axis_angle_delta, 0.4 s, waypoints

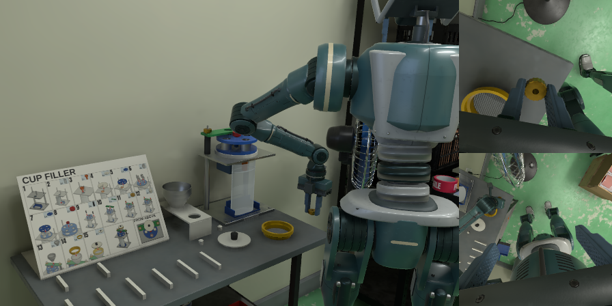R 288 -12 674, 0 0 -100, 0 -100 0, 110. L 319 219 80, 1 0 -100, -49 -87 -1, 29. Base. Camera -1196 254 705, 95 17 -27, 18 -98 3

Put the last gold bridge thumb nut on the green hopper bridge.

right position: 0.0 0.0 0.0
left position: 5.8 6.3 11.6; rotation: 0.00 0.01 1.00 14.6; gripper: 0.0
base: 0.0 0.0 0.0
